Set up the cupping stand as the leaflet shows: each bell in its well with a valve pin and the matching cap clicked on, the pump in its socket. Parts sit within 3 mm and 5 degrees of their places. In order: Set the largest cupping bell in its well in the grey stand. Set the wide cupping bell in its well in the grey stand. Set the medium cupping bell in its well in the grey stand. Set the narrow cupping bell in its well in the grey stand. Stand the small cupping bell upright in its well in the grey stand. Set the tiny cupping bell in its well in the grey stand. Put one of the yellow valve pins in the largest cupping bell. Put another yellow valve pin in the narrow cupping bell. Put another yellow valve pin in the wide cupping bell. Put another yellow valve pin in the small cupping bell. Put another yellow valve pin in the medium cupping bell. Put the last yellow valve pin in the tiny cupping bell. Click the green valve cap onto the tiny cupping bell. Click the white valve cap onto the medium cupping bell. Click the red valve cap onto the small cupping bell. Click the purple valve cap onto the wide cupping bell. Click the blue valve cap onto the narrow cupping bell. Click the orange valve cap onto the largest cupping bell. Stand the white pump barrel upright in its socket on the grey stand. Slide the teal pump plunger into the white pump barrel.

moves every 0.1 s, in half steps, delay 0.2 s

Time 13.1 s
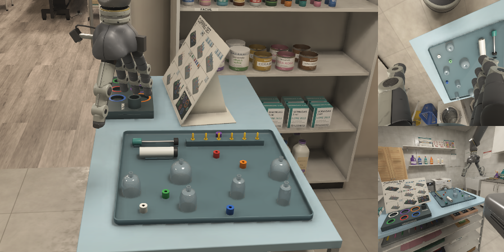C528 R465606476500600500531500595152t500408676i530590678m500590678r470590678e377504508

hold
Ri500503499r500503499
Ri500513494r500513494
Ri500520490r500520490
Ri500528482r500528482
Ri500522485r500522485
Ri500515489r500515489
Ri500508494r500508494
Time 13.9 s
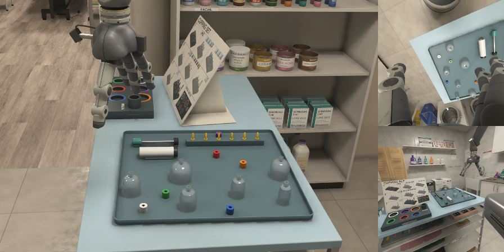C528 R465606476500600500531500595152t500408676i530609669m500590678r470609669e377504508

hold
hold
B503500505
B509500517
B517501533
R504502502 B525501548
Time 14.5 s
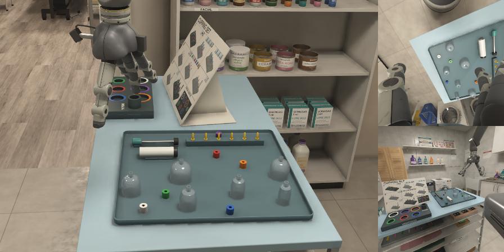C528 R465606477500600500531500595152t500407676i530624658m500590678r470624658e378504508

R503502505 B531502558
B535502565
B536502566
B534502563
B530502557
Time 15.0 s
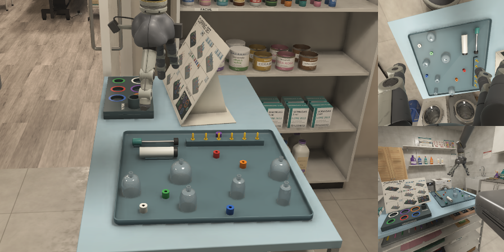C528 R485606503500600500512500599152t500407676i530623658m500590678r470623658e393504517

B524501545
B516501530
R498498497 B507500514
R497498495
hold
